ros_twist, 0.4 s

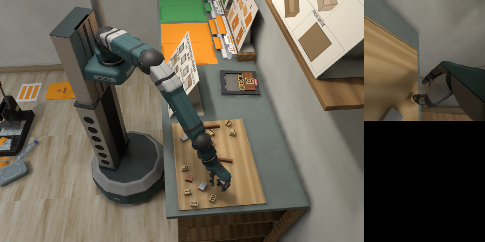R 667 -424 85, -7 -22 -97, 95 -31 0, 20, tips 15 22 125, 15 72 126, 7 43 74. Base. Camera 642 -982 1172, -15 62 -77, 97 24 0

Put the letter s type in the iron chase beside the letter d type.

twist: {linear: {x: -0.018, y: -0.041, z: -0.067}, angular: {x: -0.20, y: 0.05, z: 0.18}}
gripper: {position: 0.020}
thumb: {thumb_x: 0.000, thumb_y: 0.000, thumb_z: 0.000}
index: {index_x: 0.000, index_y: 0.000, index_z: 0.000}
middle: {middle_x: 0.000, middle_y: 0.000, middle_z: 0.000}
cmd_vel: {linear: {x: 0.000, y: 0.000}, angular: {z: 0.000}}
